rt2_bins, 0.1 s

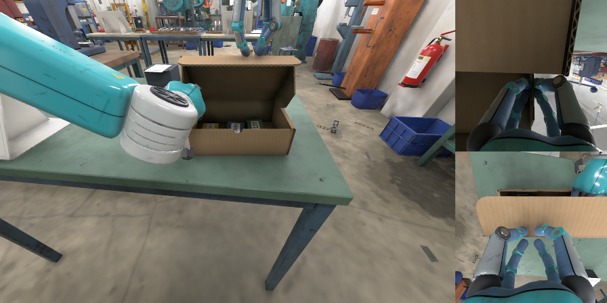R 527 -47 216, -1 -1 -100, 70 71 -1, 18, tips 0 -16 123, 16 0 123, 0 16 123, -16 0 123. L 533 88 113, 96 5 -26, -23 66 -71, 3, tips 0 11 119, 5 0 123, 0 -6 123, -10 0 121. Base. Head 0 40. Camera 161 0 269, 77 0 -64, 0 -100 0

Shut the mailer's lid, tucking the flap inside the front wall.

0 128 127 127 128 128 128 218 128 128 128 128 128 128 128 128 128 128 128 128 128 128 128 128 128 128 255 128 128 128 128 128 128 128 128 128 128 128 128 128 128 128 128 128
